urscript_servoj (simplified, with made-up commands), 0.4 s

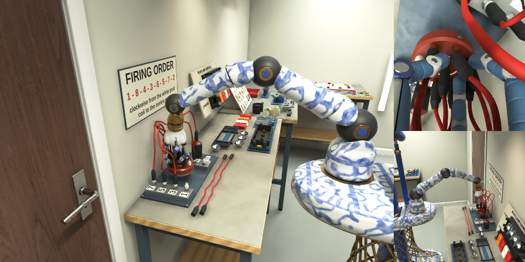R joints -8 54 0 64 -12 56 16, 686 42 126, 14 -15 -98, 99 -3 14, 26, tips 0 -22 146, 18 11 146, -18 10 145. Torso joints 579. Base. Camera 271 895 623, 32 -87 -37, -94 -34 -3
servoj([-0.1334, 0.9379, 0.0056, 1.1119, -0.2128, 0.9847, 0.2880])
rq_move(208)
set_thumb([0.000, -0.022, 0.146])
set_index([0.018, 0.011, 0.146])
set_middle([-0.018, 0.010, 0.145])
set_torso([0.579])
set_base([0.000, 0.000, 0.0000])

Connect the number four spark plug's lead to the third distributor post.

servoj([-0.1318, 0.9263, 0.0075, 1.1029, -0.2105, 1.0042, 0.2815])
rq_move(195)
set_thumb([0.000, -0.027, 0.147])
set_index([0.021, 0.012, 0.147])
set_middle([-0.021, 0.012, 0.147])
set_base([0.000, 0.000, 0.0003])
